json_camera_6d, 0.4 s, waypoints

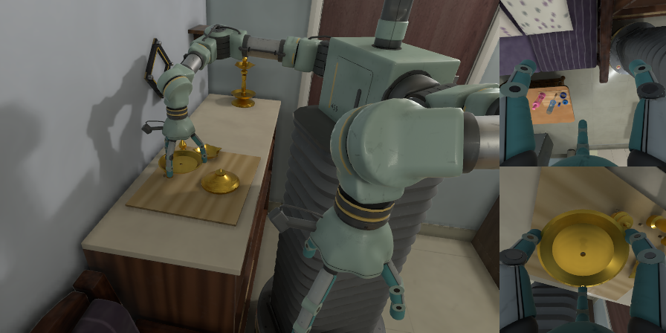R -215 -19 969, -5 85 53, 28 -50 82, 129, tips 0 -73 148, 64 37 148, -61 35 149. L 117 177 426, -4 84 54, -27 -53 81, 142, tips 0 82 147, 71 -41 147, -71 -41 147. Base. Camera 624, 5 -84 -53
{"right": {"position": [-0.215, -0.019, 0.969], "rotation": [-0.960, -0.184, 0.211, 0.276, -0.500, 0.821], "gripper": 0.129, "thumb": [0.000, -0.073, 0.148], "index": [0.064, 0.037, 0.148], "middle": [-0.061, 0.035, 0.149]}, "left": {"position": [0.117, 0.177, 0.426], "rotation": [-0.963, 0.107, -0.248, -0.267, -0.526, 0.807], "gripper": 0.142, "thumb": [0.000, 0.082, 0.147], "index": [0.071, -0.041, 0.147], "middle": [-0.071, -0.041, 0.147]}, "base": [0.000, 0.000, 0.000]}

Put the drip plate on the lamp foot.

{"right": {"position": [-0.123, -0.050, 1.033], "rotation": [-0.992, 0.027, -0.125, -0.120, -0.532, 0.838], "gripper": 0.114, "thumb": [0.000, -0.046, 0.150], "index": [0.027, 0.012, 0.150], "middle": [-0.027, 0.017, 0.150]}, "left": {"position": [0.117, 0.177, 0.426], "rotation": [-0.963, 0.106, -0.249, -0.267, -0.525, 0.808], "gripper": 0.142, "thumb": [0.000, 0.082, 0.147], "index": [0.071, -0.041, 0.147], "middle": [-0.071, -0.041, 0.147]}, "base": [0.000, 0.000, 0.000]}
